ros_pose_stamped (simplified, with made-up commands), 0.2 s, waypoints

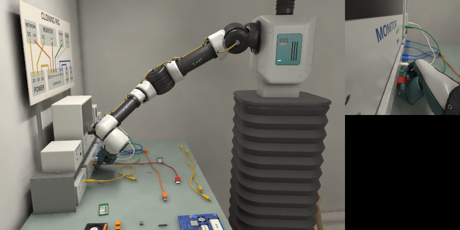R 52 -739 25, -6 -56 -82, -100 -2 9, 6, tips 14 33 106, 17 63 110, 7 45 63, -10 43 56, -22 42 51. Base. Camera 1106 -347 470, -98 -7 -21, -7 100 0
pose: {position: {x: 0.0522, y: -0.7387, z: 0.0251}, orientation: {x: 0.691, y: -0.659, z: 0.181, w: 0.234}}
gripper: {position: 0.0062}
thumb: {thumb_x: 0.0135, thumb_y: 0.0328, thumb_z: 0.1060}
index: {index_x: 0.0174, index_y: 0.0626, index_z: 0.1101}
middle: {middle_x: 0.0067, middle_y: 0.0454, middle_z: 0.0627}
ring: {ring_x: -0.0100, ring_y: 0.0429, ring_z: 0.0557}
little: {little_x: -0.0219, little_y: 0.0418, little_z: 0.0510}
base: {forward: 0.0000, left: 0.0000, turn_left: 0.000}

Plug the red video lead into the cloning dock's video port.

pose: {position: {x: 0.0535, y: -0.7459, z: 0.0265}, orientation: {x: 0.693, y: -0.656, z: 0.184, w: 0.236}}
gripper: {position: 0.0000}
thumb: {thumb_x: 0.0208, thumb_y: 0.0569, thumb_z: 0.0902}
index: {index_x: 0.0241, index_y: 0.0344, index_z: 0.0895}
middle: {middle_x: 0.0067, middle_y: 0.0446, middle_z: 0.0633}
ring: {ring_x: -0.0102, ring_y: 0.0425, ring_z: 0.0561}
little: {little_x: -0.0214, little_y: 0.0415, little_z: 0.0515}
base: {forward: 0.0001, left: -0.0001, turn_left: 0.000}
